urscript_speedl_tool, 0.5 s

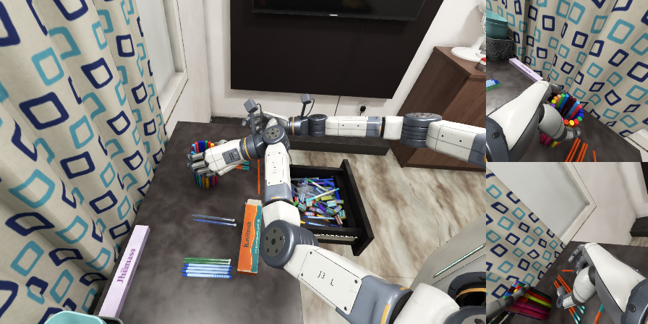R 28 484 623, -87 24 -42, -42 5 91, 37, tips 15 11 113, 15 83 114, 7 43 75, -10 40 66, -21 39 60. L -104 471 503, -62 52 59, 70 2 71, 62, tips 15 -8 124, 21 -82 125, 4 -86 125, -13 -86 122, -28 -81 109. Camera 591, 2 71 70, 100 -3 0

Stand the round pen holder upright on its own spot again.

speedl(in_tool([0.000, 0.000, 0.000, 0.00, 0.00, 0.00]), a=5) # right
rq_move(157) # right
set_thumb([0.000, 0.000, 0.000]) # right
set_index([0.000, 0.000, 0.000]) # right
set_middle([0.000, 0.000, 0.000]) # right
set_ring([0.000, 0.000, 0.000]) # right
set_little([0.000, 0.000, 0.000]) # right
speedl(in_tool([-0.017, 0.000, 0.011, -0.01, -0.02, -0.01]), a=5) # left
rq_move(131) # left
set_thumb([0.000, 0.000, 0.000]) # left
set_index([0.000, 0.000, 0.000]) # left
set_middle([0.000, 0.000, 0.000]) # left
set_ring([0.000, 0.000, 0.000]) # left
set_little([0.000, 0.000, 0.000]) # left
